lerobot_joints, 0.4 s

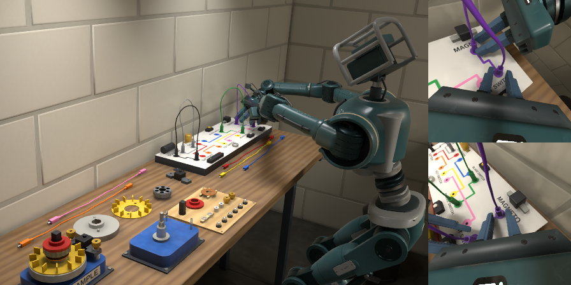R joints 89 44 -96 51 141 -62 -72, 655 -266 873, 33 70 -64, 91 -42 0, 26. L joints 98 -16 -108 57 76 -36 44, 571 -256 876, 53 -54 -66, -71 -70 1, 26. Torso joints 261. Base. Camera -251 1676 1523, 44 -83 -34, -87 -49 6
{"right_j1.pos": 89.4, "right_j2.pos": 44.0, "right_j3.pos": -96.0, "right_j4.pos": 51.4, "right_j5.pos": 141.3, "right_j6.pos": -61.9, "right_j7.pos": -72.3, "right_grip.pos": 23, "left_j1.pos": 97.8, "left_j2.pos": -15.7, "left_j3.pos": -107.6, "left_j4.pos": 57.0, "left_j5.pos": 75.6, "left_j6.pos": -35.6, "left_j7.pos": 43.5, "left_grip.pos": 23, "t1.pos": 261.1, "forward.pos": 0.0, "left.pos": 0.0, "turn_left.pos": 0.0}

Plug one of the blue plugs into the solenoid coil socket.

{"right_j1.pos": 95.2, "right_j2.pos": 50.4, "right_j3.pos": -99.7, "right_j4.pos": 53.9, "right_j5.pos": 137.7, "right_j6.pos": -68.3, "right_j7.pos": -73.4, "right_grip.pos": 26, "left_j1.pos": 103.2, "left_j2.pos": -9.7, "left_j3.pos": -105.5, "left_j4.pos": 68.4, "left_j5.pos": 80.5, "left_j6.pos": -43.2, "left_j7.pos": 40.6, "left_grip.pos": 26, "t1.pos": 263.4, "forward.pos": 0.0, "left.pos": 0.0, "turn_left.pos": 0.0}
